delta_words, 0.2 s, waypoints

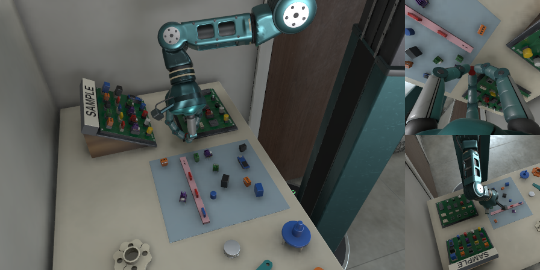R -42 535 595, 0 100 -1, -34 1 94, 10, tips 0 -14 152, 11 6 152, -11 7 152. Base. Camera 1370, 0 67 74, 100 0 0

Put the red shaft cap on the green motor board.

R right 19 away 54 tipaway 1 cw 5 close 10t500507497i489494494m509495494 B501500500
